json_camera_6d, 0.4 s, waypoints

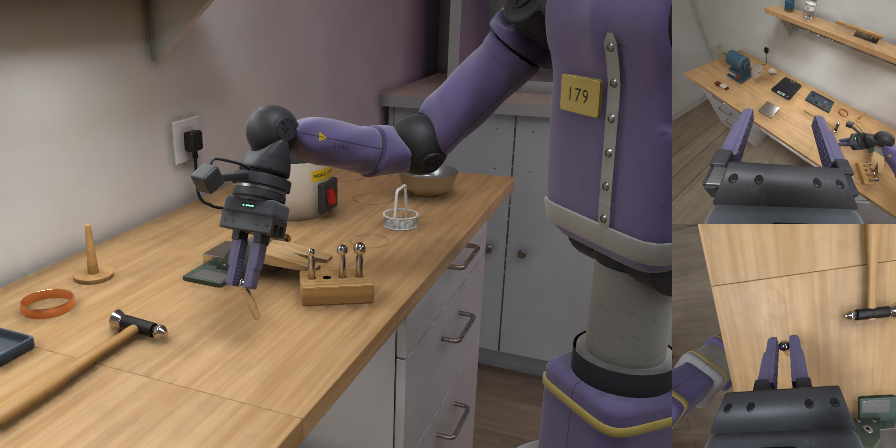R -110 62 847, -19 98 -11, -91 -13 40, 13. L 90 -217 396, -96 29 1, -10 -34 94, 68. Camera 423, 0 -95 -32
{"right": {"position": [-0.110, 0.062, 0.847], "rotation": [-0.373, -0.175, -0.911, -0.909, -0.128, 0.396], "gripper": 0.013}, "left": {"position": [0.090, -0.217, 0.396], "rotation": [-0.274, -0.895, -0.353, -0.096, -0.339, 0.936], "gripper": 0.068}}

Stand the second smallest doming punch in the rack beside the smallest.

{"right": {"position": [-0.109, 0.056, 0.848], "rotation": [-0.388, -0.189, -0.902, -0.898, -0.142, 0.416], "gripper": 0.003}, "left": {"position": [0.090, -0.216, 0.396], "rotation": [-0.273, -0.895, -0.352, -0.097, -0.339, 0.936], "gripper": 0.068}}
